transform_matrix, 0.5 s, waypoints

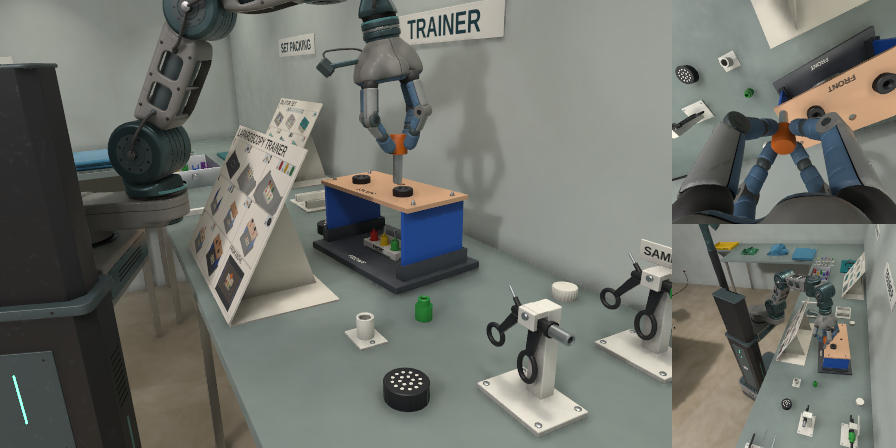R -69 -601 263, -5 -13 -99, 67 -74 7, 27, tips 0 -23 157, 23 0 158, 0 22 157, -23 0 157. Base. Camera -896 -432 390, 95 -7 -30, -9 -100 -5
matrix: 0.745 0.666 -0.048 -0.069 0.656 -0.743 -0.132 -0.601 -0.123 0.067 -0.990 0.263; gripper: 0.027; thumb: 0.000 -0.023 0.157; index: 0.023 0.000 0.158; middle: 0.000 0.022 0.157; ring: -0.023 0.000 0.157
base: 0.000 0.000 0.000

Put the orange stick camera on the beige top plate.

matrix: 0.547 0.837 0.038 0.080 0.827 -0.532 -0.184 -0.636 -0.134 0.132 -0.982 0.250; gripper: 0.012; thumb: 0.000 -0.011 0.151; index: 0.000 0.000 0.146; middle: 0.000 0.003 0.147; ring: -0.001 0.000 0.146
